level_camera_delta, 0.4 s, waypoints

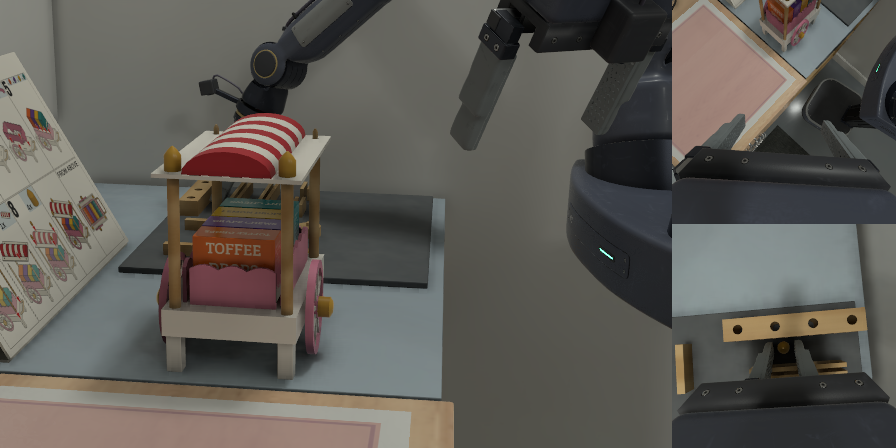R -174 417 1623, -41 91 5, 10 0 99, 30. L 141 129 719, -25 89 39, 85 0 53, 110. Base. Camera 444, 1 28 96, 100 -2 0

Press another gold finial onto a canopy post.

R500500500500500500470 L500500499500500500500 B500500500
